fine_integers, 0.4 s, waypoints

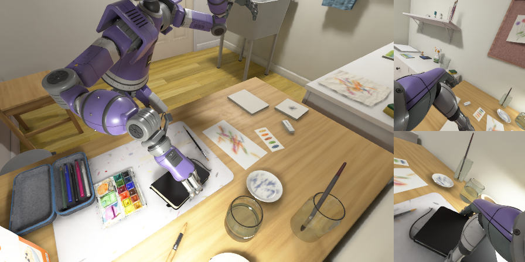R 441 -564 37, 3 6 -100, 94 -35 0, 96, tips 16 -12 122, 22 104 125, 4 97 125, -13 98 121. L 471 55 357, 23 -76 -60, -97 -20 -11, 96, tips 15 12 123, 21 -106 124, 4 -106 125, -13 -107 122. Camera 568 -863 567, -21 68 -70, 95 30 1
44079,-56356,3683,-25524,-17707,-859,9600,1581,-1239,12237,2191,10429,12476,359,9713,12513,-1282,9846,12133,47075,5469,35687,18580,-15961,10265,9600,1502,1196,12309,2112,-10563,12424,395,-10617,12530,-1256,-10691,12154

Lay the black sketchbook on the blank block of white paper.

40431,-53998,3811,-22619,-21442,-604,8353,1283,-736,12338,1996,9635,12674,555,9113,12513,-1269,9309,12222,47005,5467,35730,18579,-15962,10272,9600,1500,1196,12309,2112,-10563,12425,394,-10616,12531,-1257,-10691,12154
